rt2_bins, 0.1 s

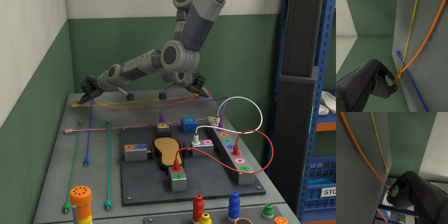R 249 -133 45, -63 -44 -64, 50 -86 11, 2, tips 13 36 125, 16 59 126, 6 45 63, -10 43 56, -22 42 51. L 674 114 46, 69 33 -64, -51 86 -10, 3, tips 13 -33 124, 16 -57 125, 7 -45 64, -10 -43 56, -22 -41 51. Base. Camera -196 1342 593, 35 -86 -38, -93 -38 0

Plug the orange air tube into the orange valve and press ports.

0 128 128 140 128 128 128 255 128 129 128 128 128 128 128 128 128 128 128 128 128 128 128 128 128 140 128 128 128 255 128 127 127 128 128 128 128 128 128 128 128 128 128 128 128 128 128 128
